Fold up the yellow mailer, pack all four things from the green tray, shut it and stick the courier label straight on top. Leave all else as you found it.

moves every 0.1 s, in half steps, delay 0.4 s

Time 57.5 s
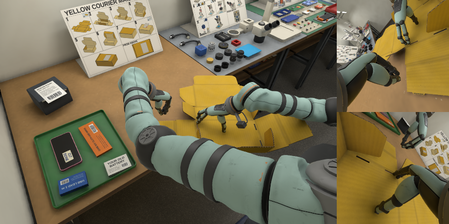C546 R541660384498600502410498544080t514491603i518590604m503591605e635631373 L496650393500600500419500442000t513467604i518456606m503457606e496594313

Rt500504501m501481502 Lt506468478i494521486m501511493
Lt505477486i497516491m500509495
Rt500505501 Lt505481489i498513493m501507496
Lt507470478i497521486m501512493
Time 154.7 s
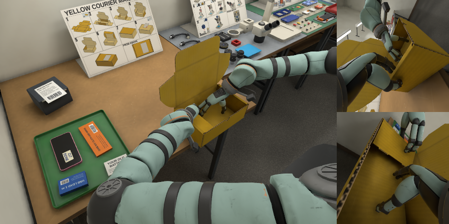C546 R543660399497600501402498479080t513493603i518589604m504589605e638602403 L516647381482587546437526427026t513476603i517436605m504438604e480588283

L499518498499506504500t505479492i501514497m500506499
L493514494505506497500t505478491i501516496m501507499
L490512491510508492500t505477490i501517495m501508498
L492512492508506494500i500518494
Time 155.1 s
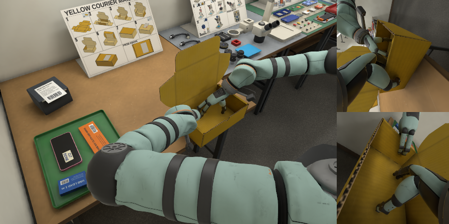C546 R543660399498600501402498479080t513494603i518589604m503589605e638602403 L516652381469585543422503438015t511472602i516443603m503444603e480580292

Lt505478489
Lt505477489i500520493m500510496
Rm500489503
Lt505476488i500522493m500511496
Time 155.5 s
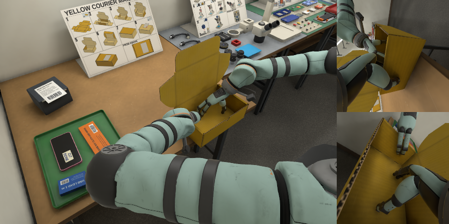C546 R543660399498600501402498479080t513494603i518589604m504590605e638602403 L515653380472583549418506443014t511469602i517442605m503443605e480580290

hold
Lt506475486i500523491
Lt506474486i502524491m501512495
L495510497
Rm500488502 Lt507473485i502525491m501513495
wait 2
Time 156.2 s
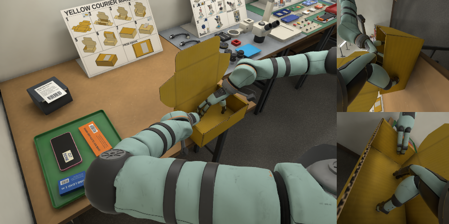C546 R543660399498600501402498479080t514494603i518589604m504590605e638602403 L515653380473582550418508444014t510468602i515441605m502443605e480581289

hold
hold
hold
hold
hold
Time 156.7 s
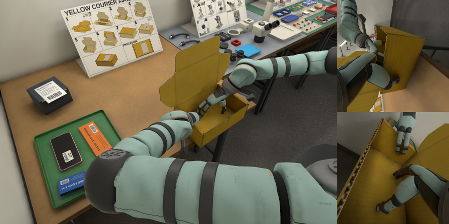C546 R543660399498600501402498478080t514494603i518589604m504590605e638602403 L515652380473582550418508443014t512468602i520441605m503443604e480581289

hold
hold
hold
hold
hold
Rm500488501
Rt500501500
hold
hold
Rm500488502
hold
hold
hold
hold
Rm500487503
hold
hold
hold
hold
hold
hold
hold
hold
hold
hold
hold
Rt501500500
hold
Rm500486502
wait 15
Le503512497
Le504526486
Le506540479
Le509550475
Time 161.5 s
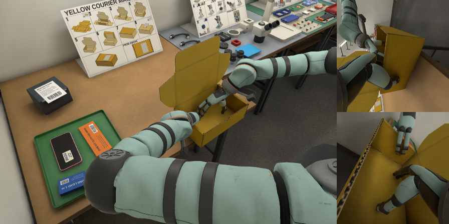C546 R543660399498600501402498478080t514494603i518589604m503590605e638602403 L515652380473582550418508443014t512468602i520441605m503443604e480581289

L497514495e514558471
Le521568468
L497512495e529576468
Le537584468
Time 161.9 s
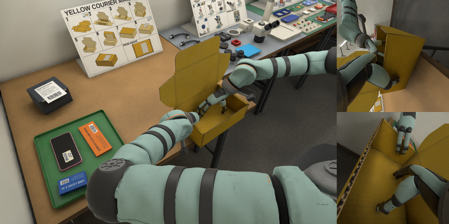C546 R543660399498600501402498478080t514494603i518589604m503590605e638602403 L515652380473582550418508443014t512468602i520441605m503443604e480585286

Le540574475
hold
hold
hold
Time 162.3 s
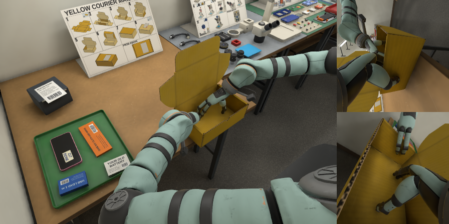C546 R543660399498600501402498478080t514494603i518589604m503590605e638602403 L515652380474582550418508443013t512468602i520441605m503443604e484599280

hold
hold
L495508495503506497500
L495502495510510494500
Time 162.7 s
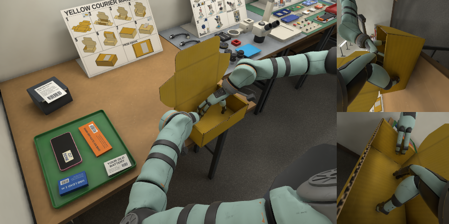C546 R543660399498600501402498478080t514494603i518589604m503590605e638602403 L515653380473582550418508443013t512468602i520441605m503443604e489608277

L495496495510510492500
L497494495510510492500
L499492498508506494500
Rm500487502
Lt503470482i496523489m501513495
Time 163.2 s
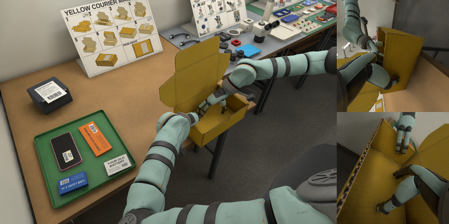C546 R543660399498600500402498478080t514494603i518589604m504589605e638602403 L515652380477581554416512447013t513468602i520441605m503444604e488607276

Rm500489502
Lt502474485i497518492
Rm499490502 Lt501480490i499515495m501509497
Lt502477487i497517493m501511496
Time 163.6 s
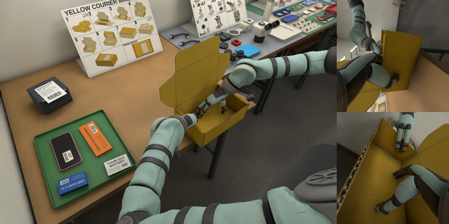C546 R543660399497600500402498478080t514493603i518589604m504588605e638602403 L514652380483579559415518452003t514464601i521449604m503448603e487606274

Lt500479489i494514494m500509496
Rm499491502 Lt500480490i497514494m500509496
Lt501477488i500516493m500510495
Rm500491502 Lt502474485i499518492m501511495
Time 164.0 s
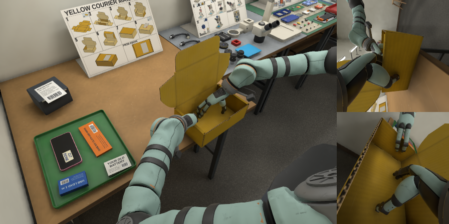C546 R543660399497600501402498478080t514493603i518589604m504588605e638602403 L514652380483579559415519452003t515464601i523449604m504448604e487606274

L500496500t502475486
Rm500492502 Lt502474484
Lt503472482i501521490m500513494
hold
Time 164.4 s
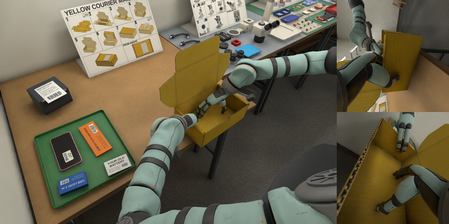C546 R543660399498600501402498478080t514493603i518589604m503588605e638602403 L514652380483579559414519452003t514465602i518449604m503449605e487606274

Rm500492502 Lt502470481i501523489m500515493
Rm500493502 Lt501472483i498521491
Lt499477488i497515494m500512495
Lt499479489m500511495
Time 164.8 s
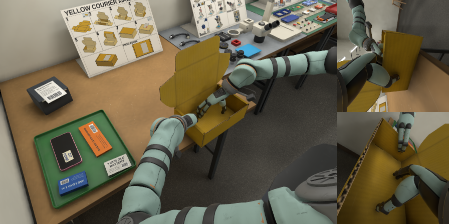C546 R543660399498600501402498478080t514494603i518589604m503588605e638602403 L514652380483579559414518452003t514464602i515449604m504448605e487606274

Lt500476486i500518492m500512494
Rm499493502 Lt501472483i500520490m501514493
Rm499494502 Lt502469480i501523488m501515492
hold
Lt501473483i498519491m500514493
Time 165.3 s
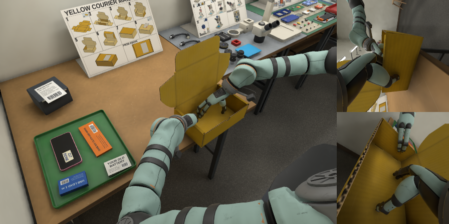C546 R543660399498600501402498478080t514494603i518589604m504589605e638602403 L514652380483579559414519452003t513465602i516449605m503449605e487606274

Lt499477487i500516493m500512494
Lt499479489i499514494m500511495
Lt499477488i496513495
Rm500495502 Lt500474485i497516493m501513494
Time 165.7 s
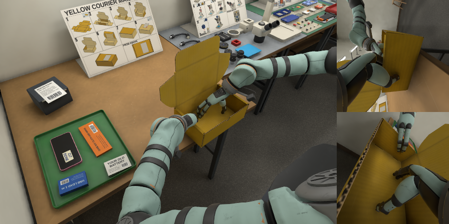C546 R543660399498600501402498478080t514494603i518589604m503589605e638602403 L514652380483579559415519451003t513464602i517449605m504449605e487606274

Lt499479489i499514495m501511495
Lt500476487i499517493m501513494
Lt498479489i498514494m501511494
hold
Li498513495
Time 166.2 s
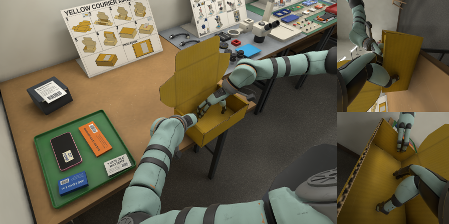C546 R543660399498600501402498478080t514494603i518589604m503589605e638602403 L514652380483579559415519451003t513464602i519449605m503449605e487606274

Rm500495502 Lt499478488i498514494m500512494
Lt498479489
Rm500496502
Lt499477487i499515493
Lt500474484i499518492m501513493
Lt501471482i499520491m501515493
Lt502470480i498521490m501515492
Lt500473484i499519492m501514493
Rm500496502 Lt502470481i500522489m502515492
Lt500474484i498517492m502513493
Lt501471482i496518492m502514493
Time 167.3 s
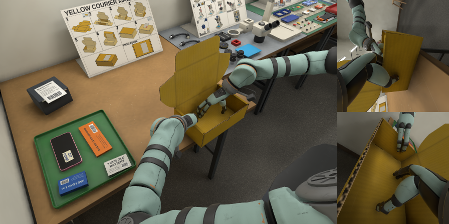C546 R543660400498600501402498479080t514494603i518589604m503589605e638602403 L514652379483579559415519451003t512464602i516449605m502449605e487606274

Lt502470480i497519491m502515492
Li498521490
Rm500497502 Li502524489
Lt501472483i500521490
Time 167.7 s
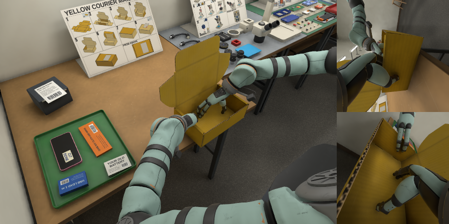C546 R543660400498600501402498479080t514495603i518589604m503589605e638602403 L514652380483579559415519451003t512464602i519449605m502449605e487606274

Lt501472482i498519491
Lt501470480i498520490m499516491
Li496518492
hold
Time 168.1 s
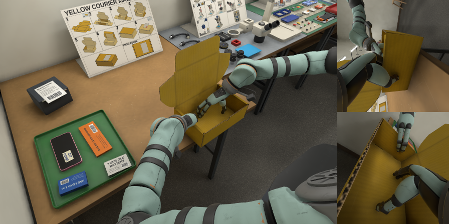C546 R543660400498600501402498479080t514495603i518589604m503589605e638602403 L514652380483579559415519451003t512464602i518449605m505449605e487606274

Lt501472483i499519491m500515492
Lt500478489i500516494m501512494
Rm500497501 Lt500478488i501517493m501512494
Lt501474485i502520491m502513493
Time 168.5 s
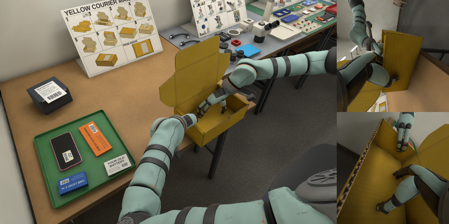C546 R543660400498600501402498479080t514495603i518589604m503589606e638602403 L514652380483579559415519451003t511464602i517449605m503449605e487606274

Li500518492
Lt499479489i500514494m501511494
Lt500476486i501517492m501513493
Lt502472483i501521490m501514492
L502496501499498504500t500477488i500515494m500512494
L504500499497494510500t501474485m500514493
L504502499496490514500t501471482i497516493m501515492
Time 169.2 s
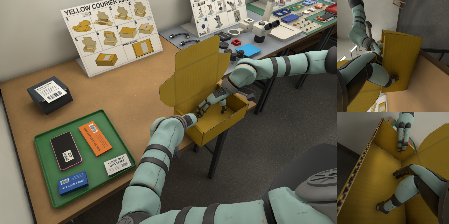C546 R543660400498600501402498479080t514495603i518589604m503590605e638602403 L514652380483579559415519451003t511465602i516449605m503449605e487606274

L504504501496488515500t502469480i498519491
L503506503495488517500
L503508503493488517500i499521490m499516491
Rm501497502 L501508502494490513500t502480490i502515494m499510495
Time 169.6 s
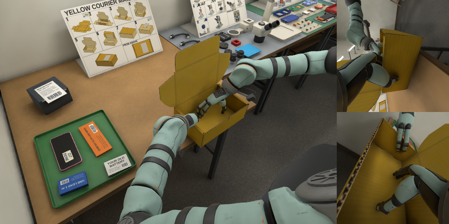C546 R543660400498600501402498479080t514495603i518589604m503590605e638602403 L514652380478578558416514448003t511465602i519449605m502449605e488606274

L499506504498494508500t501496499i501502500m501502500
L499504504499498504500t502499500i499500500m504500501
hold
L497510503501500502500
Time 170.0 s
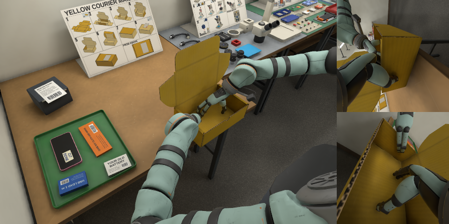C546 R544660399498600501402498479080t514495603i518589604m503590605e638602403 L515652379464577553420503441003t509465602i516450604m502449604e491611275

L497516503508500508500
L498520501511500511500m500501499
L498516499509500506500t501496499
L498516499t501495498m500502499
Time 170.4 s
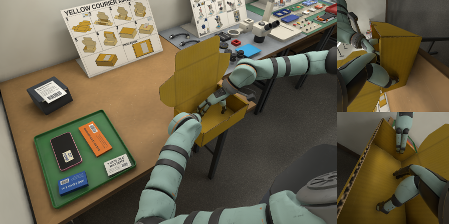C546 R544660400498600501402498479080t514495603i518589604m503590605e638602403 L515653380461576552421501439006t510467603i516448605m505448606e493613275

Rt500499500 L498520499t502499500i502499500m499501499
Rm501496502 L496520499t504493498i501505499m498503499
Lt506480492i500513495m499507497
Rm501495501 L496518499t507467481i499522489m500512494
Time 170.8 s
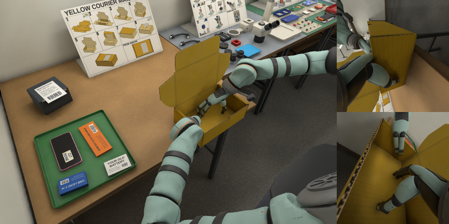C546 R544660400498600501402498479080t514496603i518589604m503590605e638602403 L514655381458571556421501439007t510468603i516449605m505448605e495616274

Lt508465478i499523488m500512494
Lm500512494
hold
Lt507469482i499519490m501510495
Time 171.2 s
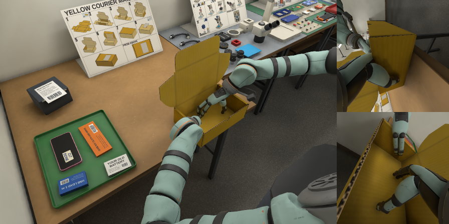C546 R544660400498600501402498479080t514496603i518589604m503591605e638602403 L515655381458572555421501439005t510468603i517450604m504450605e495616274

L496518499504500507500t506476488i499515494m501508497
Rm502495502 L498520499t503485494i500508497m500504498
L498522499502500507500t501497499i501502499m500501499
Rt501499500 L498524499502500509500t500500499i500500499m499500500
Rm502494502 L498526501t501499500i500500499
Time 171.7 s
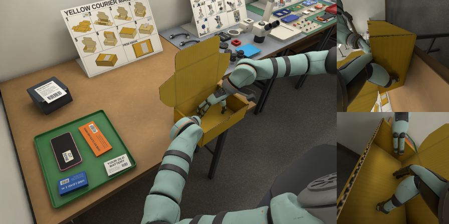C546 R544660400498600501402498479080t514495603i518589604m503590605e637602403 L515655381458573554421501438003t510467603i518451604m503450604e495616274

L496526501504498507500t501498499i499500500
L494526498504498507500t503500501i500496502m501499501
L494526498504500507500t504498500
L494526500t504501501i500499501
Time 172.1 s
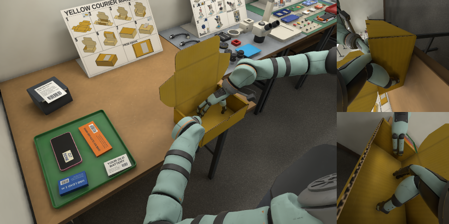C546 R544660400498600501402498479080t514496603i518589604m503591605e637602403 L515656381456573553422498437007t509470604i518451604m503450604e496617275

hold
Rm502493502 Lt502500500i500502500
hold
Rm502492502
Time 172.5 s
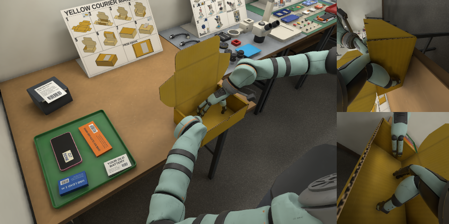C546 R544660400498600501402498479080t514496603i518589604m503591605e637602403 L515657381455574550423497436011t511472605i518447605m504449605e497618276

hold
Lt501498499
hold
hold
Rm501491502 Lt501498499
hold
Lt501497500
hold
Lt500497500
Rm502490502
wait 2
Lt500497499
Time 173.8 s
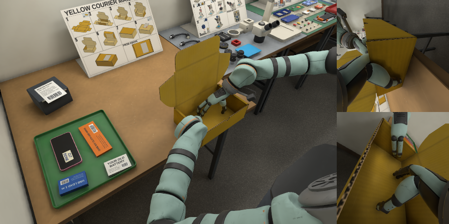C546 R544660400498600501402498479080t514495603i518589604m503590605e637602403 L516657381454574550424496436010t513472605i518449605m504449605e497619276

hold
hold
hold
hold
Rm501489503
hold
hold
Lt499496499
Rm502489502
hold
hold
hold
Rm502489501
hold
Lt500496499
hold
hold
hold
hold
hold
Rm501489502
hold
hold
hold
hold
Rm502488502
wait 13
Rm502488503
hold
hold
hold
Lt501496499
Rm501488502
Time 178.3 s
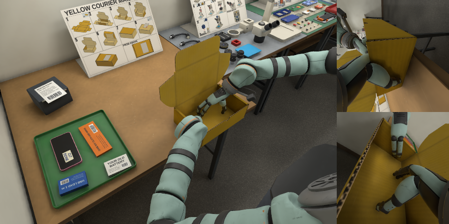C546 R544660400498600501402498479080t514495603i518589604m503590605e637602403 L516657381454574550424496435010t513472604i518449605m504449605e497619276

hold
hold
Rt500499500
hold
Rm502488501
Lt500496499
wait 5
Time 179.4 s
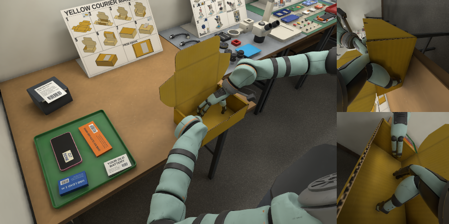C546 R544660400498600501402498479080t514495603i518589604m503590605e637602403 L516657381454574550424496435010t513472604i518449605m504449605e497619276

hold
hold
hold
Lt500495500
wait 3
Lt500496498
hold
hold
Rt499500500
hold
Rm501488502
hold
hold
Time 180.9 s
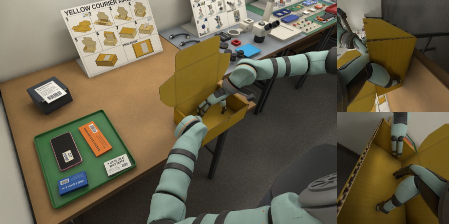C546 R544660399498600501402498479080t514495603i518589604m503590605e637602403 L516657381454574550424496435010t513472605i518449605m504449605e498619276

hold
hold
hold
Rm502488503 Lt499496498
hold
hold
Rm502488502 Lt500496499
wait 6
Rm502488501 Lt500496500
R504500499 L492520498509502506500t501497500i500502500m500501500
R506468502 L490512497508500508500t501493498i500505498m500502499
R503434503t499497501 L490504497506500510500t501490496i500508497m500504498
R502416501t499496501m499506500 L493498496506498510500t500501500i500501500m500502500
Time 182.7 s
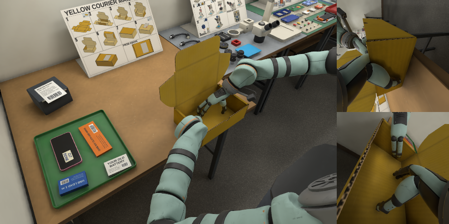C546 R544660399498600501402498479080t514495603i518589604m503590606e638602403 L516657381454574550424496435010t512472604i518449605m504449605e497619276

R507418498500500500500t500500501i500496501m498505499 L497494497506498508500m499500500
R518424496499500504500t500502501m498506499 L499496498505500505500t500494499i499504499m500501500
R528436495498498508500t500505501i500493501m499498499 L498498506t501485495i499509496m500503498
R537456493497498510500i500494500m500497499 L491500525501502502500t501484494i499510496m500505498
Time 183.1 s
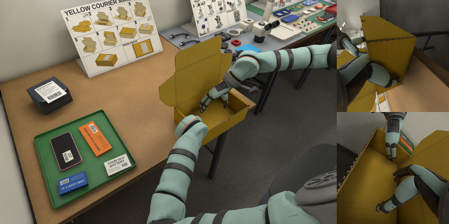C546 R544651400500600501402500479078t513493604i518589604m505578607e639598405 L515656381451573549425493435006t513469604i518451605m504450605e498619275

R539470494495500511500t500508500i500491500m500491500 L485500542501504502500t501488496i500507497m500504498
R536474495495500511500t500510500i500490500m500490500e549494501 L483498547t501490497
R536476495497500512500t500510500i500488500m500488500 L484498545502502501500t500491497i500506498m500503499
R537476493497500512500t500509500i500490500m500489500 L482498545502504501500t500492497
